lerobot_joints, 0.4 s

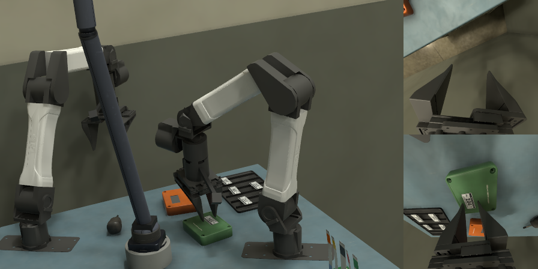R joints 68 -10 131 50 100 29, 148 -106 890, 21 7 -97, -61 79 -8, 29. L joints 11 26 73 82 88 9, 388 221 970, -3 -2 -100, 4 100 -3, 75. Camera -1234 -446 1619, 91 22 -35, 20 -97 -9
{"right_j1.pos": 67.7, "right_j2.pos": -9.9, "right_j3.pos": 131.2, "right_j4.pos": 50.3, "right_j5.pos": 99.8, "right_j6.pos": 28.9, "right_grip.pos": 39, "left_j1.pos": 11.5, "left_j2.pos": 25.7, "left_j3.pos": 73.5, "left_j4.pos": 82.2, "left_j5.pos": 88.3, "left_j6.pos": 9.2, "left_grip.pos": 100}

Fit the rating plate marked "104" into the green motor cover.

{"right_j1.pos": 67.1, "right_j2.pos": -9.6, "right_j3.pos": 128.0, "right_j4.pos": 54.9, "right_j5.pos": 98.3, "right_j6.pos": 28.3, "right_grip.pos": 53, "left_j1.pos": 11.5, "left_j2.pos": 25.7, "left_j3.pos": 73.5, "left_j4.pos": 82.2, "left_j5.pos": 88.3, "left_j6.pos": 9.2, "left_grip.pos": 100}
